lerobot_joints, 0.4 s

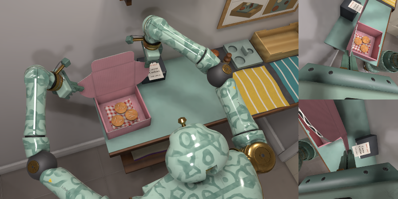R joints 115 12 -74 54 140 -133 16, 640 -101 218, 3 9 -100, 97 -24 1, 1. L joints 98 34 -57 62 140 -111 -18, 657 186 191, 7 -62 -78, -99 -11 0, 1. Torso joints 208. Base. Camera 2 253 1145, 44 -27 -86, -44 -90 5
{"right_j1.pos": 114.6, "right_j2.pos": 12.4, "right_j3.pos": -74.5, "right_j4.pos": 54.1, "right_j5.pos": 139.5, "right_j6.pos": -133.3, "right_j7.pos": 16.3, "right_grip.pos": 1, "left_j1.pos": 98.2, "left_j2.pos": 33.7, "left_j3.pos": -57.3, "left_j4.pos": 61.9, "left_j5.pos": 139.6, "left_j6.pos": -110.9, "left_j7.pos": -17.7, "left_grip.pos": 1, "t1.pos": 207.8, "forward.pos": 0.0, "left.pos": 0.0, "turn_left.pos": 0.0}

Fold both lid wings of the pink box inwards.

{"right_j1.pos": 118.2, "right_j2.pos": 15.7, "right_j3.pos": -81.9, "right_j4.pos": 63.7, "right_j5.pos": 141.0, "right_j6.pos": -125.7, "right_j7.pos": 43.3, "right_grip.pos": 0, "left_j1.pos": 95.4, "left_j2.pos": 44.9, "left_j3.pos": -60.0, "left_j4.pos": 90.3, "left_j5.pos": 120.4, "left_j6.pos": -90.7, "left_j7.pos": 11.8, "left_grip.pos": 0, "t1.pos": 207.8, "forward.pos": 0.0, "left.pos": -0.1, "turn_left.pos": 0.0}
